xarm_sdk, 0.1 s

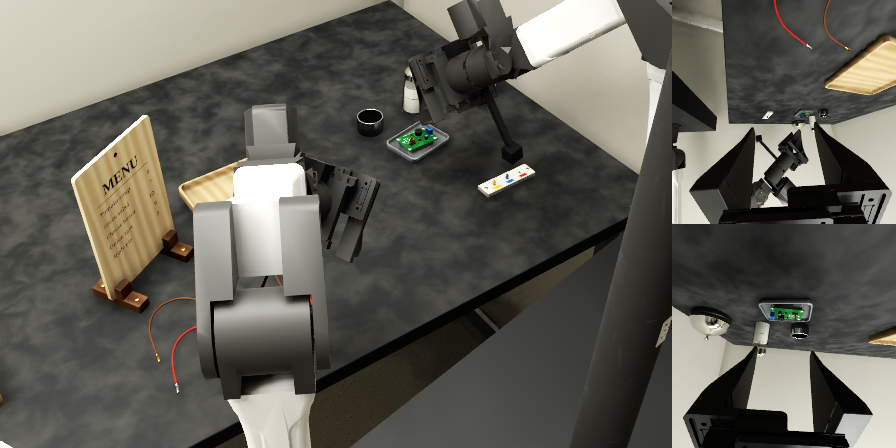R 492 -344 99, 75 -12 -65, 15 99 0, 67. L 356 4 150, 23 -70 -67, 95 30 2, 75. Camera -258 489 903, 57 -46 -68, -66 -75 -4
right.set_servo_cartesian([492.3, -344.3, 99.0, -179.9, 49.8, 171.4])
right.set_gripper_position(757)
left.set_servo_cartesian([356.2, 4.3, 150.2, 178.7, 47.8, 106.6])
left.set_gripper_position(848)

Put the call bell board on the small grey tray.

right.set_servo_cartesian([484.3, -343.4, 104.2, -179.8, 49.4, 171.5])
